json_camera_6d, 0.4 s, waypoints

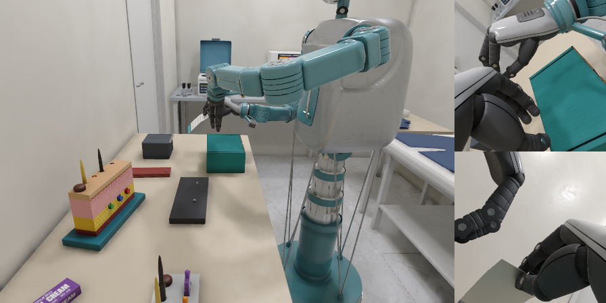R -82 -151 1163, -89 43 13, -45 -82 -35, 0, tips 15 40 124, 21 50 125, 4 53 125. L -38 -92 1063, -2 93 37, 23 37 -90, 26, tips 15 -27 124, 21 -67 126, 4 -67 125. Base. Camera 1293, 3 -93 -37
{"right": {"position": [-0.082, -0.151, 1.163], "rotation": [0.044, 0.376, -0.925, -0.452, -0.819, -0.355], "gripper": 0.000, "thumb": [0.015, 0.040, 0.124], "index": [0.021, 0.050, 0.125], "middle": [0.004, 0.053, 0.125]}, "left": {"position": [-0.038, -0.092, 1.063], "rotation": [0.973, -0.064, 0.222, 0.230, 0.369, -0.901], "gripper": 0.026, "thumb": [0.015, -0.027, 0.124], "index": [0.021, -0.067, 0.126], "middle": [0.004, -0.067, 0.125]}, "base": [0.000, 0.000, 0.000]}

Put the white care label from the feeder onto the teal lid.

{"right": {"position": [0.002, -0.139, 1.140], "rotation": [0.057, 0.379, -0.924, -0.445, -0.819, -0.363], "gripper": 0.000, "thumb": [0.016, 0.047, 0.121], "index": [0.020, 0.044, 0.123], "middle": [0.005, 0.051, 0.123]}, "left": {"position": [-0.038, -0.092, 1.063], "rotation": [0.973, -0.063, 0.223, 0.230, 0.369, -0.901], "gripper": 0.026, "thumb": [0.015, -0.026, 0.124], "index": [0.021, -0.068, 0.126], "middle": [0.004, -0.067, 0.125]}, "base": [0.000, 0.000, 0.000]}
